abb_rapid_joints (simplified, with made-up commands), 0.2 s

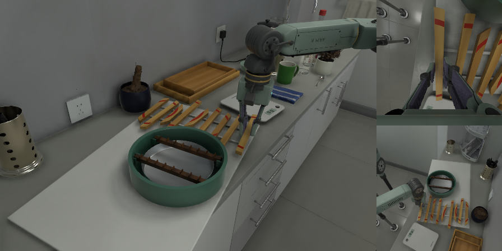R joints 89 96 -87 134 -83 88 -50, 547 -129 46, 0 1 -100, 100 8 0, 17. Torso joints 585. Base. Camera 402 524 467, 39 -74 -54, -88 -48 2
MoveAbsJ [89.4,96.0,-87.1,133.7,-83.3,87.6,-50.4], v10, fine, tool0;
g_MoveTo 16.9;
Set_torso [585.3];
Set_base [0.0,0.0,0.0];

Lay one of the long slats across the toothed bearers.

MoveAbsJ [86.0,98.5,-82.5,132.2,-78.4,89.5,-48.1], v200, fine, tool0;
g_MoveTo 9.2;
Set_base [-0.2,-0.1,0.0];
